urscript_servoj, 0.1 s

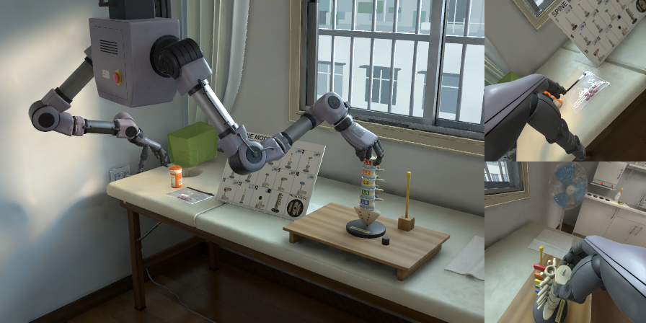R joints 16 27 97 -6 -86 84, 545 -514 305, 37 7 -93, 20 -98 0, 34, tips 15 21 124, 23 70 125, 5 70 125, -12 43 56, -28 40 51. L joints -53 13 133 0 -43 13, 200 305 145, 0 0 -100, -100 0 0, 96, tips 15 12 123, 26 -105 124, 5 -106 125, -16 -106 122, -40 -102 103. Torso joints 470. Base. Camera -850 -1684 866, 57 76 -30, 80 -61 -1
servoj([0.2753, 0.4729, 1.6969, -0.0992, -1.4987, 1.4636]) # right
rq_move(164) # right
set_thumb([0.015, 0.021, 0.124]) # right
set_index([0.023, 0.070, 0.125]) # right
set_middle([0.005, 0.070, 0.125]) # right
set_ring([-0.012, 0.043, 0.056]) # right
set_little([-0.028, 0.040, 0.051]) # right
servoj([-0.9310, 0.2317, 2.3239, -0.0042, -0.7468, 0.2351]) # left
rq_move(0) # left
set_thumb([0.015, 0.012, 0.123]) # left
set_index([0.026, -0.105, 0.124]) # left
set_middle([0.005, -0.106, 0.125]) # left
set_ring([-0.016, -0.106, 0.122]) # left
set_little([-0.040, -0.102, 0.103]) # left
set_torso([0.470])
set_base([0.000, 0.000, 0.0000])

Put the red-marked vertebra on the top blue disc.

servoj([0.2748, 0.4727, 1.6967, -0.0993, -1.4978, 1.4647]) # right
rq_move(203) # right
set_thumb([0.016, 0.023, 0.124]) # right
set_index([0.023, 0.068, 0.125]) # right
set_middle([0.005, 0.068, 0.125]) # right
set_little([-0.027, 0.040, 0.051]) # right
